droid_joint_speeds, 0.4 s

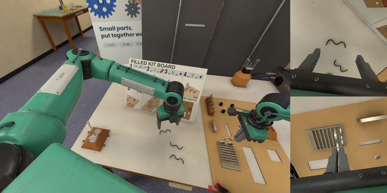R joints 109 43 -125 111 -84 64 -43, 540 -222 876, 0 2 -100, 97 25 0, 4. L joints 88 31 -101 113 83 -78 -59, 493 77 857, 1 -2 -100, 61 -79 2, 83. Torso joints 591. Base. Camera 131 34 1386, 65 30 -70, 42 -91 0

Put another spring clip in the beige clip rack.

[-0.19, -0.01, 0.02, -0.06, -0.16, -0.06, 0.07, 1.00, -0.13, -0.02, -0.08, -0.06, -0.15, 0.10, 0.00, 0.24, 0.006, 0.000, 0.000, 0.000]
